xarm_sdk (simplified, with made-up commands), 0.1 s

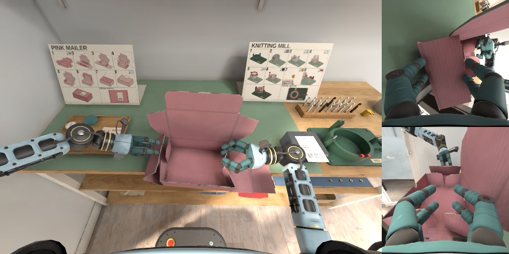R 379 -122 897, 5 99 -9, 100 -5 1, 32, tips 18 -25 131, 19 23 131, -19 21 130, -19 -21 130. L 410 150 891, 17 -80 -58, -30 -60 74, 71, tips 18 44 131, 19 -43 131, -19 -44 131, -19 44 131. Base. Head 0 51. Camera 127 2 1372, 63 0 -78, 0 -100 0
right.set_servo_cartesian([379.3, -121.7, 897.0, 172.1, -84.6, 94.8])
right.set_gripper_position(244)
right.move_thumb(18.3, -24.8, 131.0)
right.move_index(18.6, 23.5, 130.6)
right.move_middle(-18.6, 21.5, 130.1)
right.move_ring(-18.6, -21.3, 130.0)
left.set_servo_cartesian([410.1, 149.6, 891.0, 128.2, -19.8, -3.2])
left.set_gripper_position(538)
left.move_thumb(18.1, 43.5, 130.9)
left.move_index(18.6, -43.5, 131.1)
left.move_middle(-18.6, -44.1, 131.3)
left.move_ring(-18.6, 44.0, 131.4)
base.move(0.0, 0.0, 0.0)
head.move(0.1, 50.9)

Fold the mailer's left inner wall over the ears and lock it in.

right.set_servo_cartesian([376.8, -132.8, 893.7, 178.8, -85.0, 88.2])
right.set_gripper_position(264)
right.move_thumb(18.3, -25.5, 131.3)
right.move_index(18.6, 25.6, 131.2)
right.move_middle(-18.6, 28.9, 132.1)
right.move_ring(-18.6, -29.3, 132.0)
left.set_servo_cartesian([410.4, 149.3, 890.2, 128.3, -19.9, -3.3])
left.set_gripper_position(542)
left.move_thumb(18.1, 43.7, 130.9)
left.move_index(18.6, -43.8, 131.1)
left.move_ring(-18.6, 42.9, 131.3)
base.move(-0.1, 0.0, 0.0)
